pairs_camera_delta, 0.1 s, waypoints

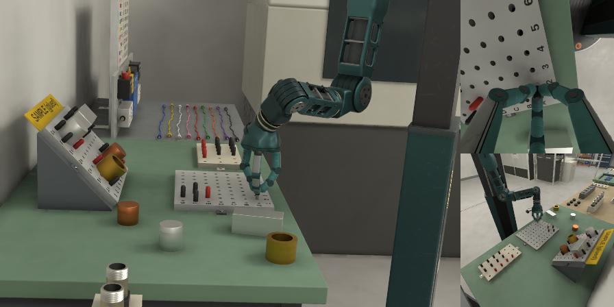R 67 80 1559, -6 97 24, 74 21 -64, 6, tips 0 -11 152, 9 5 151, -11 6 151. Base. Camera 499, 6 -97 -24

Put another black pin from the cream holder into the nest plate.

position x=+0 y=+9 z=+2 grip=-6 thumb thumb_x=+0 thumb_y=+13 thumb_z=-7 index index_x=-17 index_y=-10 index_z=-11 middle middle_x=+17 middle_y=-10 middle_z=-11 | base forward=+0 left=+0 turn_left=+0.0
